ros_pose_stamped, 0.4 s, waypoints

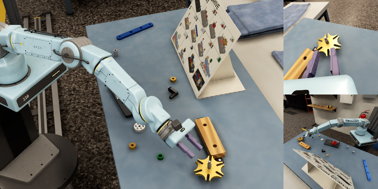R 945 -40 69, 90 -13 -41, -15 -99 -1, 30. Camera 1344 -786 1064, -46 60 -66, 83 56 -7
pose: {position: {x: 0.9446, y: -0.0397, z: 0.0692}, orientation: {x: 0.838, y: -0.066, z: 0.541, w: 0.037}}
gripper: {position: 0.0298}

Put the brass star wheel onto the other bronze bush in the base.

pose: {position: {x: 0.9497, y: -0.0351, z: 0.0329}, orientation: {x: 0.838, y: -0.062, z: 0.541, w: 0.035}}
